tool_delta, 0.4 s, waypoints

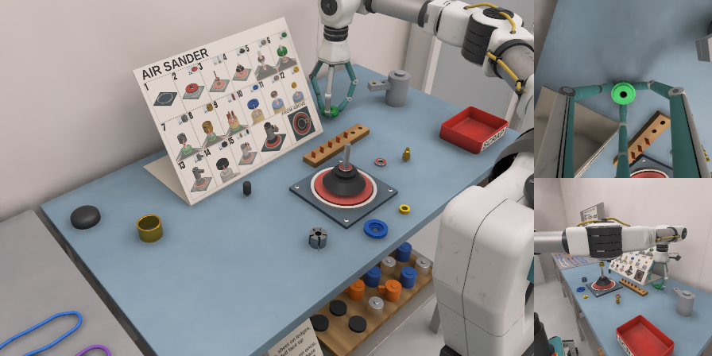R 164 687 1169, 0 100 0, 72 0 -70, 42, tips 0 -27 200, 24 14 199, -24 14 199. Base. Camera 705, -1 62 79, 100 1 0

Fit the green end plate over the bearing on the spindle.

R409587395500500500485t500505499i493496498m507495498 B500500500
